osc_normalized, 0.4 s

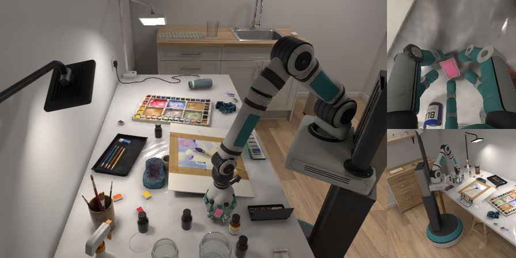R 344 369 22, -1 0 -100, -29 96 1, 49, tips 0 -33 147, 31 -10 147, 19 26 146, -19 26 147, -30 -10 146. Base. Camera 96 1076 891, 39 -74 -55, -87 -48 3

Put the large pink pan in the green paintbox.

[-0.002, 0.003, -0.027, 0.000, 0.000, 0.000, 0.38, 0.000, 0.000, 0.000, 0.000, 0.000, 0.000, 0.000, 0.000, 0.000, 0.000, 0.000, 0.000, 0.000, 0.000, 0.000, 0.000, 0.000, 0.000]
